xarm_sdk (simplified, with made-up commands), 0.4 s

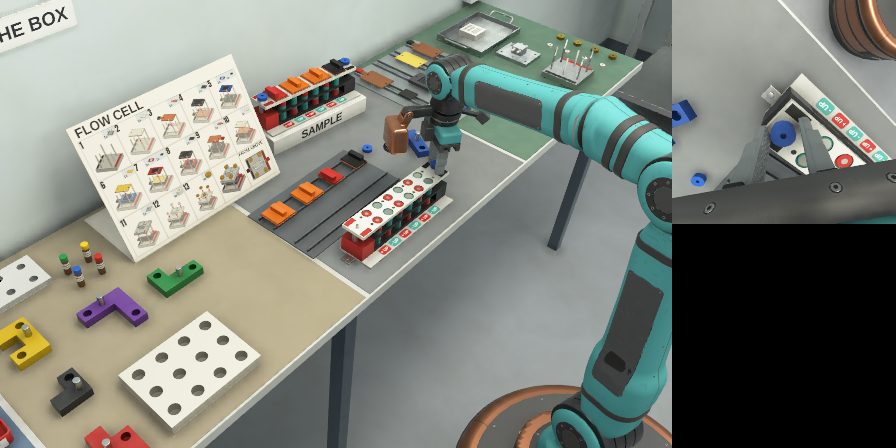R 645 9 92, 0 0 -100, -95 31 0, 33. Camera -273 859 1030, 62 -39 -68, -51 -86 3
arm.set_servo_cartesian([645.4, 8.6, 91.8, -179.9, 0.0, -108.1])
arm.set_gripper_position(252)

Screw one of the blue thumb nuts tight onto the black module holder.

arm.set_servo_cartesian([646.0, 8.7, 92.3, -179.9, 0.0, -49.6])
